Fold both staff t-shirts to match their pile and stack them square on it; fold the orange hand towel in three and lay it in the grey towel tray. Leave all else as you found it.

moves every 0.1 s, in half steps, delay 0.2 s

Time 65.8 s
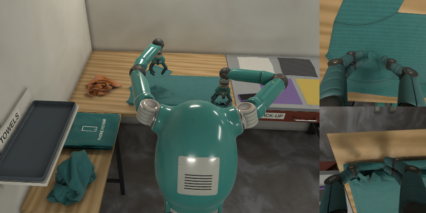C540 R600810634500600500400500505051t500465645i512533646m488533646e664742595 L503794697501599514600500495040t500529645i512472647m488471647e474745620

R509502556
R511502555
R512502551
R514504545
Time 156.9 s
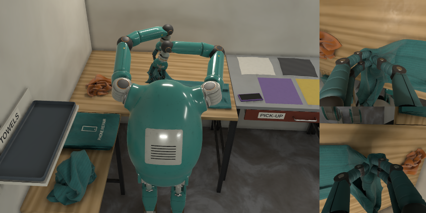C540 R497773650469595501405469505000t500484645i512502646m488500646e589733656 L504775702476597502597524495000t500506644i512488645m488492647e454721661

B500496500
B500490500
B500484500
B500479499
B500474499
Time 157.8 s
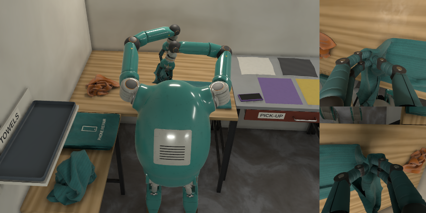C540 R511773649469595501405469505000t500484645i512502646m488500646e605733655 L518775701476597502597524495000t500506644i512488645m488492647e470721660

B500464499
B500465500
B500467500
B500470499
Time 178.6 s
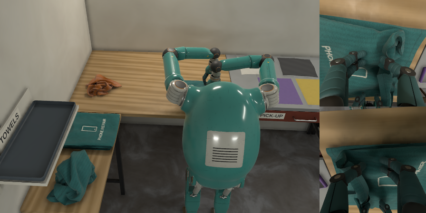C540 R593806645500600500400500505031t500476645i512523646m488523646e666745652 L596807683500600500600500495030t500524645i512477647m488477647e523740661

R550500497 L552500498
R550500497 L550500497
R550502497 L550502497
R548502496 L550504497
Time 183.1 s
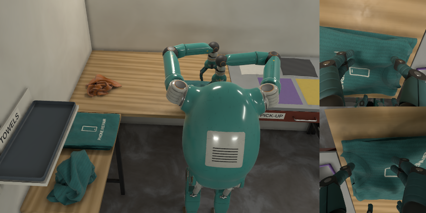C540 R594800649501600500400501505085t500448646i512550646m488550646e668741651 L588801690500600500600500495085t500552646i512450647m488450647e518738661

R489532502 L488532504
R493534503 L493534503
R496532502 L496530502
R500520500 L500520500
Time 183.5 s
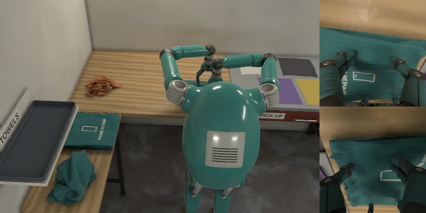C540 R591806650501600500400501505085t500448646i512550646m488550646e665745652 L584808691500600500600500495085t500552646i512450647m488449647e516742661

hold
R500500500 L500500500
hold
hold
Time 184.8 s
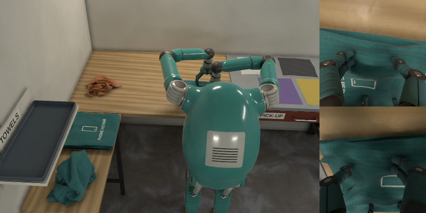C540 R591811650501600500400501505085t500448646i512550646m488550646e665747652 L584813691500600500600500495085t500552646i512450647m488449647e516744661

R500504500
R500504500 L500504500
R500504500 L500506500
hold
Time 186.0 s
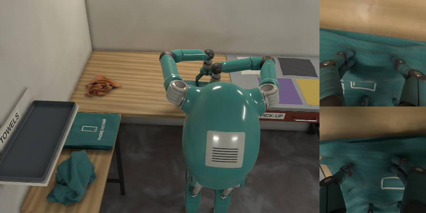C540 R591813650500600500400500505085t500448646i512550646m488550646e665748652 L584814691500600500600500495085t500552645i512450647m488450646e516745661

R500504500
L499504502
Lt500500501m500500501
Li500500501
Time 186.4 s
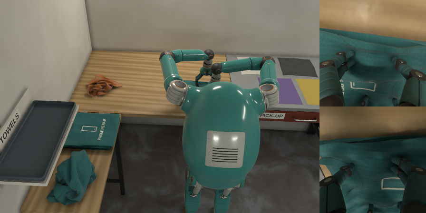C540 R591813650500600500400500505085t500448646i512550646m488550646e665748652 L584815691500600500600500495085t500552645i512450646m488450646e516745661

L500502500
Lm500499501
Lt500499500
hold
Rm500500501
R500504500i500501501
L499504502m500499500
hold
Lm500499499
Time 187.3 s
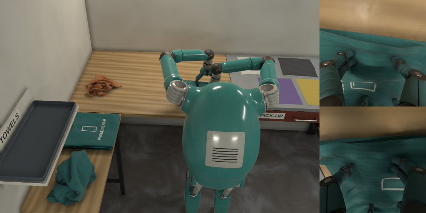C540 R591813650500600500400500505085t500448646i512551647m488551647e665749652 L584815691500600500600500495085t500552645i512449647m488449647e516745661

L500504500
Rt500501500m500501500
Rt500505500i500498500m500498500
Rt500508500i500496500m500496500
Rt500508500
Rt500505500
Rt500501500i500498500m500498500
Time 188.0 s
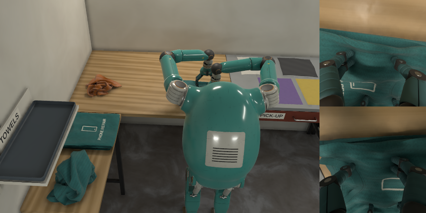C540 R591813650500600500400500505078t500454645i512549647m488549647e665749652 L584815691500600500600500495085t500551645i512449647m488449646e516745661

R502504501500496500500t500499500i500499500m500499500 L496504499500496500500i500501499m500500501
R503504499500492500500 L488504497500492500500
R504502498500488500500t500499500 L483504493500488500500
R505504496498486499500 L481504492500486500500
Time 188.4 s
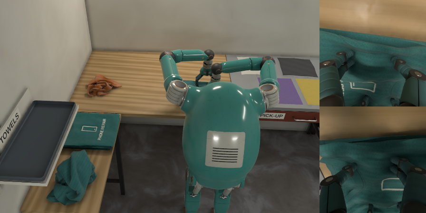C540 R591813650500600500400500504077t500455646i512549647m488549647e666749652 L584815691500600500600500497085t500552645i512450646m488449646e515745661

R503504495499486497500t500499500 L481506492499486502500m500499500
R505504496501484498500 L479504491499486502500t500499501i500499501
R504504498500482500500 L479504491500484500500
R504504498498482499500t500499500 L479506488500482500500i500498501
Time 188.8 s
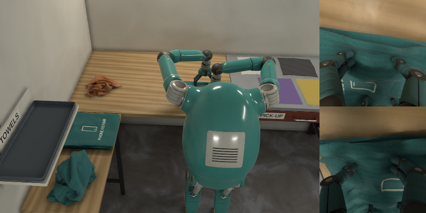C540 R591813649500600501400500492078t500454645i512549647m488549647e666749652 L580815689500600500600500508084t500552645i512451646m488451647e511744660

R504504498498482499500 L477506487498482499500
R504504498500482500500t500499500i500500499 L477504487498482499500m500498499
R504504498500482500500 L474504488499480502500t500498500
R502504497501480498500 L476506486499480502500
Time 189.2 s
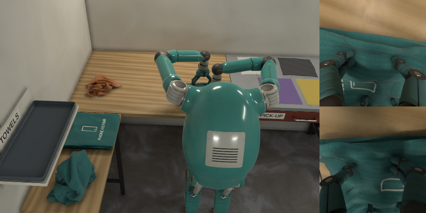C540 R592813649500600500402500480078t500454645i512549647m488548647e667749652 L575814687501600500598499520085t500552646i512450647m488450647e506744659

R502504497499478497500 L474506485500480500500m500498500
R501504498498478499500 L475504483500480500500
R503504499500478500500 L473504482500478500500
R503504499500478500500 L474506481500478500500t500498499
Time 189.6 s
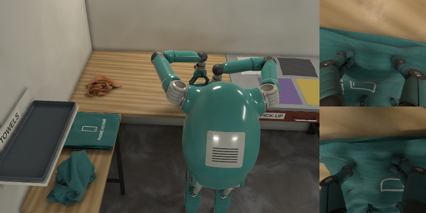C540 R592813649500600500405500468078t500453645i512549646m488548647e667749652 L571815684500600501595499532085t500552646i512450647m488449646e501743657

R500504500500478500500 L474504481497478501500
R500504500500478500500 L473504480497478501500
R500504500500476500500 L473506480500478500500t500499500m500499501
R499502502498476499500 L474504478500478500500i500498499
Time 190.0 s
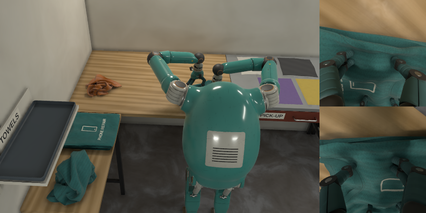C540 R592813649500600501411500454079t500453645i512549646m488548647e667749651 L566815681500600500588500547084t500551645i512450647m488449646e496743655

R498504503498476499500 L474504478500476500500
R498504503500476500500 L474506478500476500500
R498504503500476500500 L474506478498476499500
R498504503500476500500 L475504476498476499500m500499500
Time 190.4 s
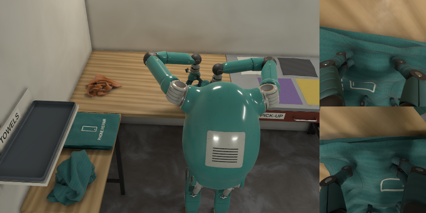C540 R592814649500600500420500439079t500453645i512549646m488548647e667749652 L561815676500600501579499561084t500551645i512449646m488449647e490742652

R495504504501476498500 L476504475500476500500t500500501
R495504504501476498500 L476506475500478500500i500499501
R495504504500478500500 L476504475500478500500
R495504504500478500500i500499501 L476504475499476502500
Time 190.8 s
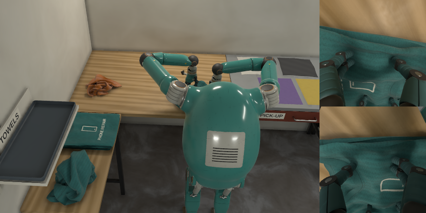C540 R591813650500600501432500427078t500453645i512549646m488548647e666749652 L556815672500600501568499573085t500552645i512449646m488450647e485741649

R492504504500476500500 L479506474499476502500
R492504504500476500500 L479506474498478499500t500499500
R492504504500476500500 L479504474498478499500
R491504506500478500500 L480504472500478500500
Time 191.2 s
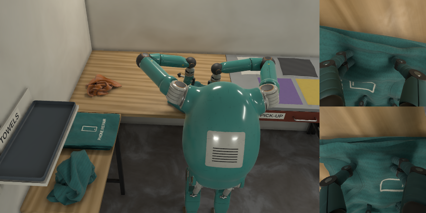C540 R590813651500600500444500417078t500453645i512549647m488548647e665749652 L551815666500600500555500583085t500552646i512449647m488450647e480741646

R489504505500478500500 L482506473500478500500
R489502505500478500500 L483504475500478500500i500499500
R489504505500478500500 L483504475500480500500i500500499
R489504505500480500500 L483506475500480500500
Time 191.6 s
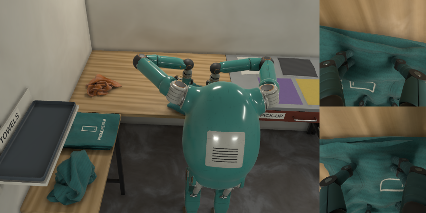C540 R588813652500600500458500409078t500453645i512549647m488548647e663749653 L548815661500600500541500591085t500552646i512449647m488450647e476740643

R489504505500480500500 L485504476500480500500
R488504507500480500500 L485504476500480500500t500499499i500499500
R487502506500482500500 L487504477500482500500m500498499
R488502504502482501500 L488504478498482499500i500499501
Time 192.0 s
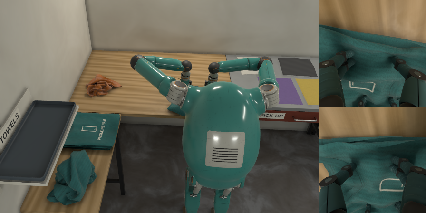C540 R586814653500600500473500404078t500453645i512549647m488548647e661750653 L544815656500600501526499596084t500552646i512450646m488450647e473740640

R488504504502482501500 L489504481498482499500t500499500m500497500
R488504504500484500500 L490504479500484500500
R488504504500484500500 L490504479500486500500
R489502505500484500500 L489504481500486500500
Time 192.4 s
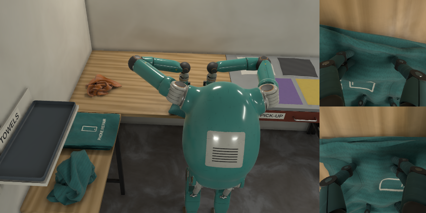C540 R584813654500600500485500401078t500453645i512549647m488548647e659750653 L542815651500600500514500599085t500551645i512450647m488449646e470739637

R489502505500486500500 L490504482500486500500t500499501
R489504502500488500500 L492504483500486500500
R492504502502490501500 L495504489
L497504493500496500500
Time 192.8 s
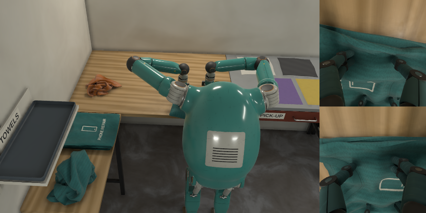C540 R582813654500600500494500400078t500453645i512549647m488548647e657750654 L541815648500600500505500600085t500551645i512450647m488449647e468739635

L499504497
Lt500500501m500499500
Lt500500501
Lt500500499
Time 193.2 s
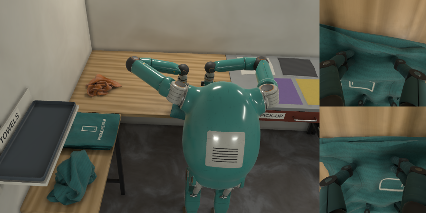C540 R581813654500600500498500400078t500453645i512549647m488548647e656750654 L540815647500600500502500600085t500551646i512449647m488449646e468739635

Lt500500499i500499500
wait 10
Lt500500501
hold
Li500499499
hold
Lm500500501
hold
hold
Li500500501m500499500
hold
Lt500500499
hold
Li500499500
hold
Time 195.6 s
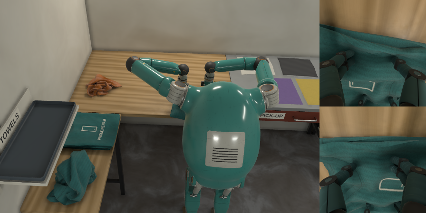C540 R581813654500600500498500400078t500453645i512549647m488548647e656750654 L540815647500600500502500600085t500552645i512450647m488450647e468739635

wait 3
Lm500499499
hold
L499504497
R498504499500498500500 L499504494500498500500t500499501m500499500
R498504496 L498504492500496500500
R498504496500496500500 L499504490500496500500
R496504495500496500500 L499504487500496500500
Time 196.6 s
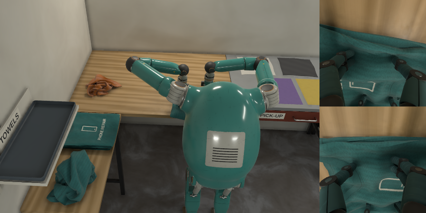C540 R581813654500600500498500400078t500453645i512549647m488548647e656750654 L540815646500600500501500600085t500552646i512450647m488450646e468739634

R497504493500496500500 L499504487500496500500
R497502493500494500500 L499504487500496500500m500498501
R499502494 L499504490500496500500
L498504492t500498500
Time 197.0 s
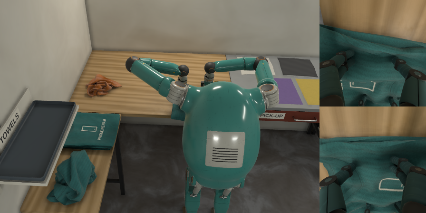C540 R581813653500600500502500400078t500452645i512548647m488547647e656750654 L540815644500600500498500600085t500552646i512450647m488450646e468739634

R499504497 L499504494i500498500
hold
hold
hold
hold
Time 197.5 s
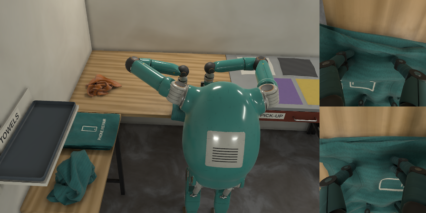C540 R581813653500600500502500400078t500452645i512548647m488547647e656750654 L540815643500600500498500600085t500551646i512449647m488450647e467739634

R500488500 L499488497t500497500i500502500m500501500
R500472500t500507500i500496500m500496500 L499472497t500489500i500511500m500510500
R500462500t500516499i500489500m500489500 L501462498t500489500i500512500m500511500
R500458500t500525496i500481498m500481498 L503458499t500495500i500505500m500505500
R500462500500502500500t500528494i500477497m500478497 L500462500t500494500i500506500m500505500
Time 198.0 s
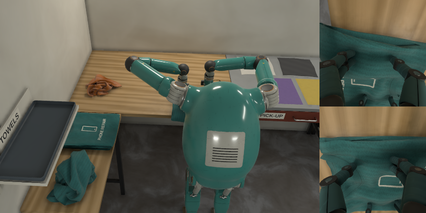C540 R581807653500600500502500400062t500462645i512542647m488541647e656747654 L540808643500600500498500600067t500542646i512458647m488458647e467737633

R500472500500504500500t500495501i500498500m500499500 L499472502t500503500i500503500m500504500
Ri500507501m500507501 Lt500499500i500502500m500502500
L500498500t500488498i500510499m500510499
Rt500492501 Lt500499500i500501500m500501500
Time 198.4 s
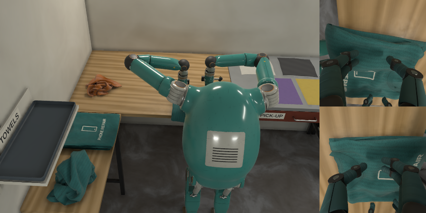C540 R581802653500600500500500400052t500466645i512535646m488535647e656744654 L540804643500600500497500600063t500542646i512461647m488461647e467734632

R500500500 L500500500t500499500
hold
B495501500
Lt500501500 B487503500
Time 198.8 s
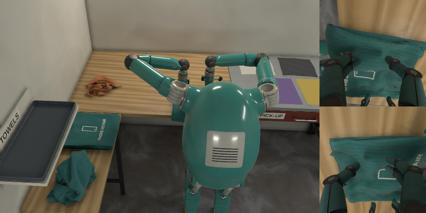C540 R581802653500600500500500400060t500461646i512538646m488538647e656744654 L540804643500600500498500600058t500538646i512463647m488462647e467734632

B477506501
B467509501
B459511501
B451513501
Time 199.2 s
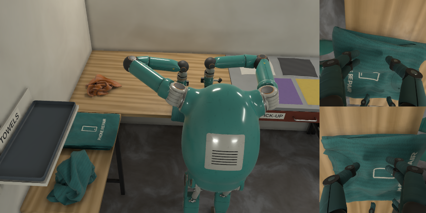C540 R578802644499600500501500400060t500461646i512538646m488538647e653744645 L537804635500600500497500600059t500539646i512462647m488462647e464734623

B445514501
B440515502
B437516502
B435517502
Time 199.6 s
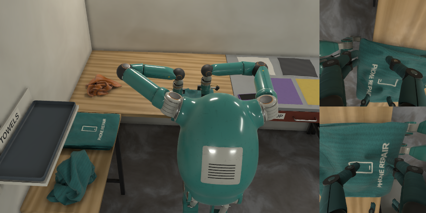C540 R570802622500600500501500400060t500461646i512538646m488538647e645744623 L529804612500600500497500600059t500539646i512462647m488462647e456734600

B434517501
B434517501
B435517502
B439516502
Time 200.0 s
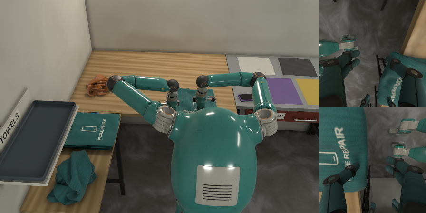C540 R561802593500600500501500400060t500461646i512538646m488538647e636744595 L520804583500600500497500600059t500539646i512462647m488462647e447734571

B444515502
B450513501
B456511501
B464509501
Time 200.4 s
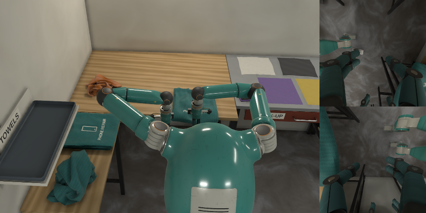C540 R551802566500600500502500400060t500461646i512538646m488538647e627744571 L511804556500600500496500600059t500539646i512462647m488462647e439734546

B473507501
B483505500
B492502500
hold
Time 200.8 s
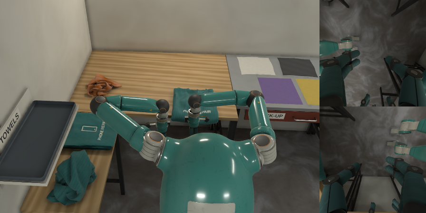C540 R548802556500600500502500400060t500461646i512538646m488538647e624744559 L508803546500600500496500600059t500539646i512462647m488462647e435734533

hold
hold
hold
hold
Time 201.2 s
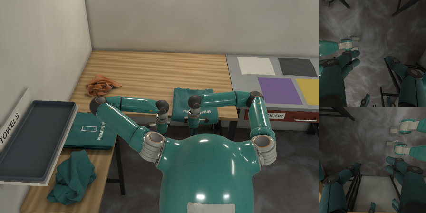C540 R548802556500600500502500400060t500461646i512538646m488538647e624744559 L508804546500600500496500600059t500539646i512462647m488462647e435734533

hold
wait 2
R501502503502502501500
R503506507502508501500
R505510511503514502500
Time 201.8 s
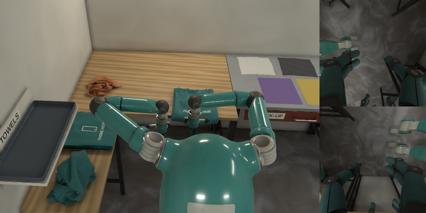C540 R548802556499600501502501400060t500461646i512538646m488538647e624744558 L508804546500600500496500600059t500539646i512462647m488462647e435734533

R506514516507518504500e516520498
R510518521508524506500e518528498
R512522525510532507500e524530497
R515526529512536510500e528532494
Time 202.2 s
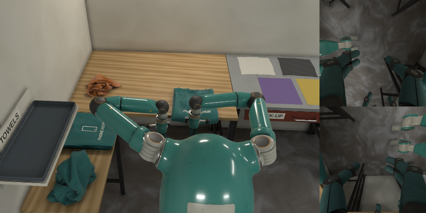C540 R550805560497600505488504401060t500461646i512538646m488538647e627748558 L508804546500600500496500600059t500539646i512462647m488462647e435734533

R517528533514542512500e532536492
R522530536514546514500e534542489
R523530537515550517500e538544487
R527532539517556518500e540546483
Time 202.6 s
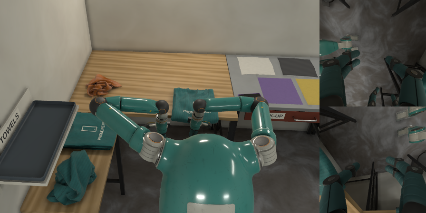C540 R553811567491598516458511410060t500461646i512538646m488538647e633756557 L508804546500600500496500600059t500539646i512462647m488462647e435734533

R531532540517560521500e543548478
R536530540518562527500e549550473
R540530538519564529500e550552468
R543526536518564531500
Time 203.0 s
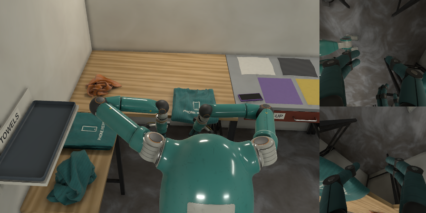C540 R559817575487594531426512434060t500461646i512538646m488538647e643766552 L508804546500600500496500600059t500539646i512462647m488462647e435734533

R547520534518566534500
R551520529521566538500
R554514526521564540500e549542455
R558510521521562540500e549534455
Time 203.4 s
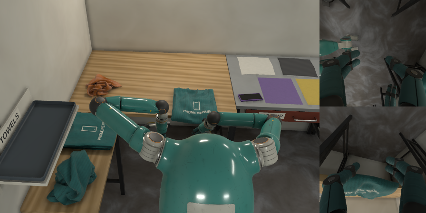C540 R568822584485585551403496477060t500461646i512538646m488538647e653777543 L508804546500600500496500600059t500539646i512462647m488462647e435734533

R558504517523560541500e542530454
R558502514522558543500e542528451
R558500510522554543500e537526450
R557496504524550544500e536524452
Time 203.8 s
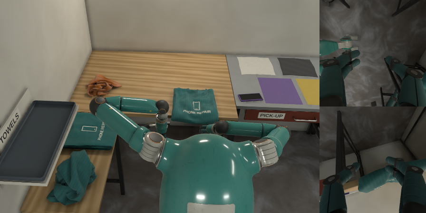C540 R583823589489569572410462522060t500461646i512538646m488538647e663783534 L508804546500600500496500600059t500539646i512462647m488462647e435734533

R553490499525544543500e534518453
R551488495525540543500e531514456
R549484494523536541500e528512458
R544486491521532540500e525512459
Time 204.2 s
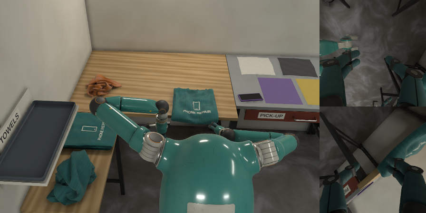C540 R593822589495554584434435538060t500461646i512538646m488538647e671787523 L508804546500600500496500600059t500539646i512462647m488462647e435734533

R541480489522528539500e521506464
R535482487522524536500e519504467
R530484487521520533500e516506468
R526484486518516531500e514504471
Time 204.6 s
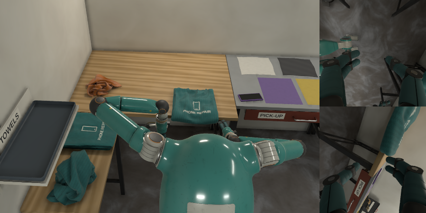C540 R603818587501539592466413537060t500461646i512538646m488538647e676789515 L508804546500600500496500600059t500539646i512462647m488462647e435734533

R523486487516514527500e514502476
R519486489513510523500e512500479
R514486490511508519500e509500482
R511490491509506515500e507502486
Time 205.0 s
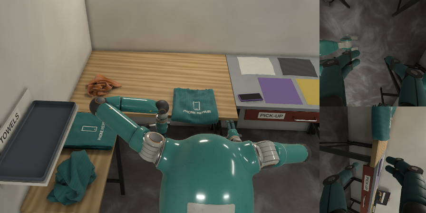C540 R609813584504526597492404526060t500461646i512538646m488538647e679789510 L508804546500600500496500600059t500539646i512462647m488462647e435734533

R509492494508504510500e506500492
R505496496504502505500
hold
R500500500
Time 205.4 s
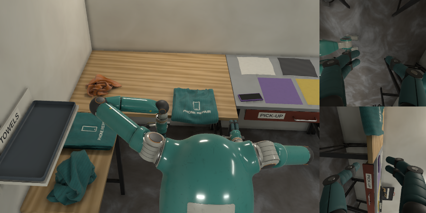C540 R611812583505521598500402521060t500461646i512538646m488538647e680789508 L508804546500600500496500600059t500539646i512462647m488462647e435734533

hold
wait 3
L506502499498500496500
L512504496496500492500
L520506492495498489500
